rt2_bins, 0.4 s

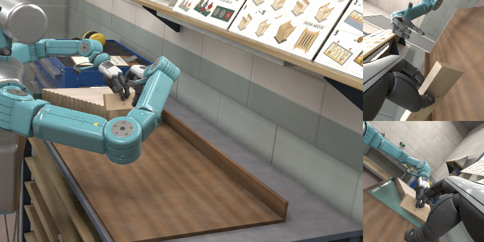R 487 -65 228, -6 51 -86, 4 86 51, 70, tips 15 4 124, 21 89 126, 4 89 125. L 529 131 156, 40 -28 -88, -12 93 -35, 12, tips 15 -31 124, 21 -58 125, 5 -58 125. Base. Camera -123 -1660 696, 43 85 -31, 90 -42 10

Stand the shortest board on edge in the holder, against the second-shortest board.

0 105 83 123 81 128 99 68 128 128 128 128 128 128 128 128 128 167 177 85 178 136 111 255 128 128 128 128 128 128 128 128 128 128 128 128
